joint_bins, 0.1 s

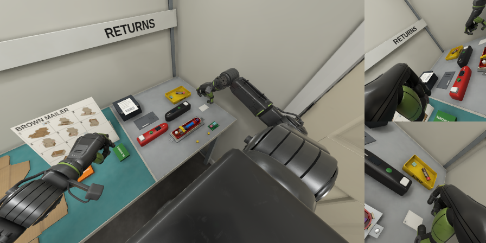R joints -3 57 14 98 57 -67 -1, 443 -501 82, 0 -3 -100, 100 0 0, 31, tips 16 15 108, 16 79 108, 7 43 74, -10 40 66, -21 39 59. L joints 45 45 -62 136 23 -52 44, 406 14 180, 33 -35 -88, -63 61 -48, 0, tips 21 -44 80, 17 -47 124, 6 -44 74, -10 -40 66, -22 -38 60. Torso joints 450. Base. Head -39 52. Camera 81 -49 593, 49 -39 -78, -62 -78 0

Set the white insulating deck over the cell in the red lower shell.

129 123 124 120 127 135 121 82 128 128 128 128 128 128 128 128 128 128 128 128 128 128 128 128 128 128 128 128 128 128 0 128 128 128 128 128 128 128 128 128 128 128 128 128 128 128 128 128 128 128 128 128
